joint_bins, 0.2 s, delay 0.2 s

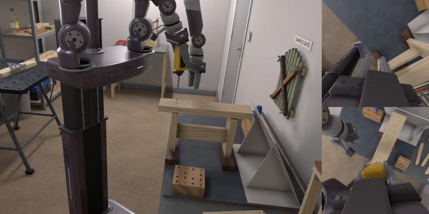R joints -48 0 28 104 14 25 -26, 321 140 1305, 18 36 -92, 89 -46 0, 46. L joints 30 1 55 108 1 16 39, 292 322 1131, 1 0 -100, 94 -35 1, 30. Torso joints 964. Base. Camera 877 -829 1572, -51 76 -41, 82 58 6

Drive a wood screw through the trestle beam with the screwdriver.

128 129 130 128 130 124 125 98 128 128 128 128 128 128 128 82 128 128 128 128
